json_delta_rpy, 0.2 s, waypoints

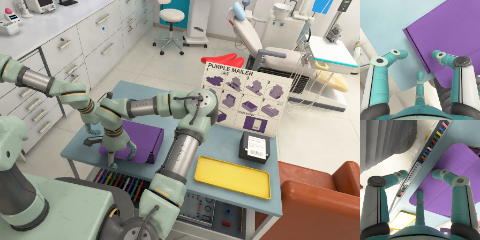R 357 -25 99, 0 -1 -100, 100 -3 0, 59, tips 0 -38 146, 33 19 147, -33 19 147. L 485 83 125, 37 -15 -92, -7 -99 13, 59, tips 0 37 147, 33 -19 147, -33 -19 147. Base. Camera -115 -286 809, 72 7 -69, 18 -98 9

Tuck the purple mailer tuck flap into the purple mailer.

{"right": {"position": {"x": 0.5, "y": 0.0, "z": -1.1}, "rotation": {"roll": 0.1, "pitch": 0.0, "yaw": 0.1}, "thumb": {"thumb_x": 0.0, "thumb_y": 0.0, "thumb_z": 0.2}, "index": {"index_x": 0.6, "index_y": -0.5, "index_z": 0.1}, "middle": {"middle_x": -0.1, "middle_y": -0.1, "middle_z": -1.0}}, "left": {"position": {"x": 18.9, "y": -28.7, "z": 6.9}, "rotation": {"roll": 1.4, "pitch": 0.7, "yaw": -10.4}, "thumb": {"thumb_x": 0.0, "thumb_y": 1.2, "thumb_z": 0.0}, "index": {"index_x": 0.1, "index_y": -0.2, "index_z": 0.0}, "middle": {"middle_x": -0.1, "middle_y": 0.1, "middle_z": -0.1}}}
